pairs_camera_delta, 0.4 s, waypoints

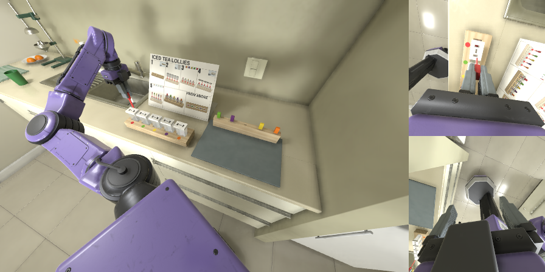R 361 197 151, 0 64 77, 15 76 -63, 94. L -364 -196 640, 1 65 76, 37 -71 60, 12. Head 46 50. Camera 561, 0 -64 -77

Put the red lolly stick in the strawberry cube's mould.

R: position x=+0 y=+0 z=+0 | L: position x=-15 y=+5 z=+9 rotation rx=+0.2 ry=-0.3 rz=+0.2 grip=-4
